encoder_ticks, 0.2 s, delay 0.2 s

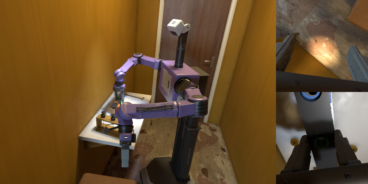R joints 95 55 76 114 59 95 141, 457 -202 145, 0 0 -100, -93 37 0, 43. L joints 137 74 39 86 42 103 -29, 501 610 256, 6 46 -89, -7 -88 -46, 94. Torso joints 811. Base. Camera 581 1222 879, -18 -89 -43, -98 17 5
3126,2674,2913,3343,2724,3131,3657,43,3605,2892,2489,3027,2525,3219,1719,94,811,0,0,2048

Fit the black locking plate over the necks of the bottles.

3113,2671,2908,3339,2719,3117,3662,33,3605,2892,2489,3026,2526,3218,1719,94,811,0,0,2048
